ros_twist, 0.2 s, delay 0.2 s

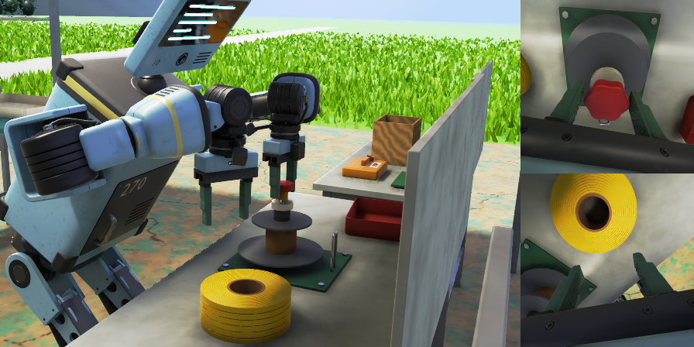R 457 -245 995, 0 0 -100, -57 -82 0, 68. L 467 23 979, 0 0 -100, 16 99 0, 58. Base. Camera 945 -1221 1361, -38 89 -25, 92 40 3

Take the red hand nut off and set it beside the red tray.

right_twist: {linear: {x: 0.000, y: 0.000, z: 0.000}, angular: {x: 0.00, y: 0.00, z: 0.00}}
right_gripper: {position: 0.068}
left_twist: {linear: {x: 0.000, y: 0.000, z: 0.000}, angular: {x: 0.00, y: 0.00, z: -0.20}}
left_gripper: {position: 0.010}
cmd_vel: {linear: {x: 0.000, y: 0.000}, angular: {z: 0.00}}
